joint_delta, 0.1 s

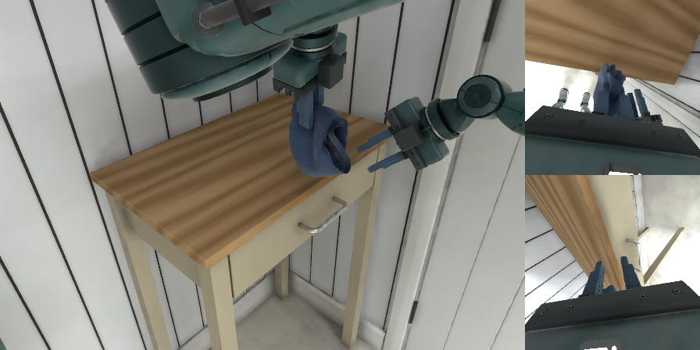R joints -1 -1 1 97 19 -52 76, 510 -170 830, 69 27 -67, -69 -1 -72, 30. L joints 69 8 -81 69 66 -71 68, 543 -45 940, 18 -22 -96, 12 -96 24, 13. Torso joints 494. Base. Camera 148 362 1192, 67 -52 -54, -63 -78 -3

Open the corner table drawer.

R493543462408651606389500 L500500500500500501498494 B500500500
